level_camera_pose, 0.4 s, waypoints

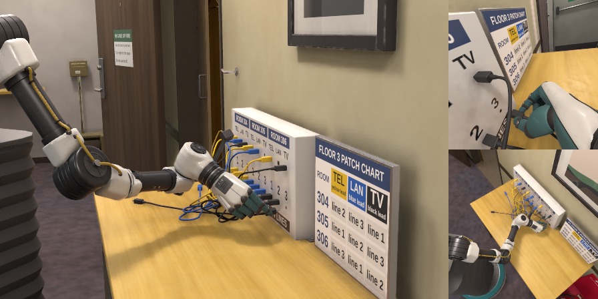R 91 433 1437, 73 66 19, 25 0 -97, 2, tips 18 35 124, 16 59 125, 7 45 63, -10 43 56, -22 42 50. Base. Camera 496, 0 19 98, 100 2 0
R523608609573566519525500403002t500500500i500500500m500500500r500500500l500500500 B500500500

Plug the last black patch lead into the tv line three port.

R523608609573566519525500403000t499512496i502488495m500500501l501499501
